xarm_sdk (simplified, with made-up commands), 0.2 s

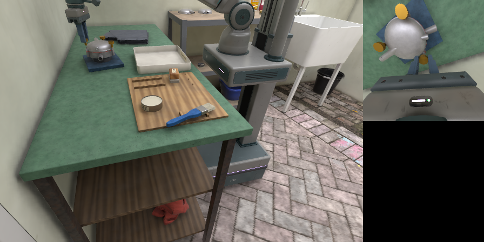R 750 -80 947, 0 -1 -100, 25 97 -1, 23. Base. Camera 579 916 1195, -22 -77 -60, -97 26 3
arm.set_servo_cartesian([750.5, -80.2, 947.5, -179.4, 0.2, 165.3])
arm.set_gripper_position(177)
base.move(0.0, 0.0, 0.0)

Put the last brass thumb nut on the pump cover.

arm.set_servo_cartesian([751.9, -80.4, 943.5, -179.4, 0.3, 165.2])
arm.set_gripper_position(1)
